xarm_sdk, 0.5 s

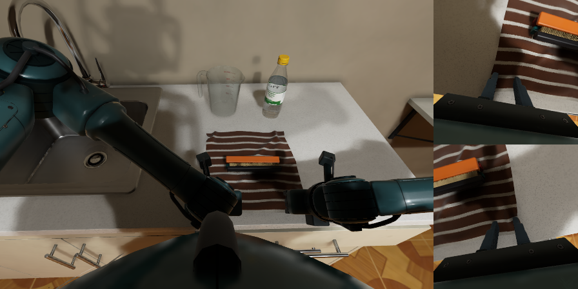R 343 -200 926, 43 0 -90, 0 -100 0, 31. L 340 7 926, 43 0 -90, 0 -100 0, 33. Base. Head 0 48. Camera 107 0 1404, 67 0 -74, 0 -100 0
right.set_servo_cartesian([343.1, -199.5, 926.3, -180.0, -25.2, 0.1])
right.set_gripper_position(240)
left.set_servo_cartesian([339.9, 7.2, 926.2, 180.0, -25.2, -0.2])
left.set_gripper_position(258)
base.move(0.0, 0.0, 0.0)
head.move(0.1, 48.0)

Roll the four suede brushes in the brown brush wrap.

right.set_servo_cartesian([343.2, -197.0, 924.3, -180.0, -25.3, 0.2])
right.set_gripper_position(110)
left.set_servo_cartesian([340.0, 3.8, 924.2, 180.2, -24.8, -0.4])
left.set_gripper_position(115)
base.move(0.2, 0.2, 0.0)
head.move(0.1, 47.9)
